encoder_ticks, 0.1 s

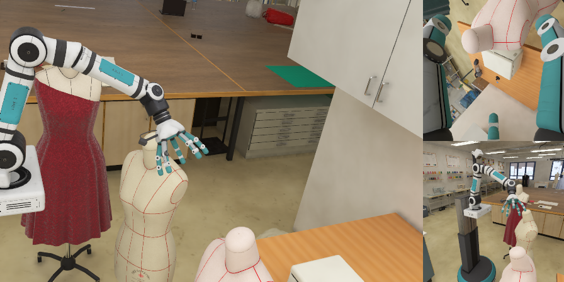R joints 5 7 110 -49 48 -15, 601 -191 1387, 33 -59 -73, 80 59 -11, 158, tips 0 -90 147, 86 -28 147, 53 73 147, -53 73 147, -86 -28 147. Torso joints 905. Camera 45 -1356 2149, 43 78 -46, 90 -41 15
2110,2124,3298,1490,2589,1879,158,0,-90,147,86,-28,147,53,73,147,-53,73,147,-86,-28,147,905

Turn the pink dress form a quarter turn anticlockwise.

2150,2210,3223,1460,2583,1974,158,0,-90,147,85,-28,147,53,73,147,-53,73,147,-85,-28,147,905
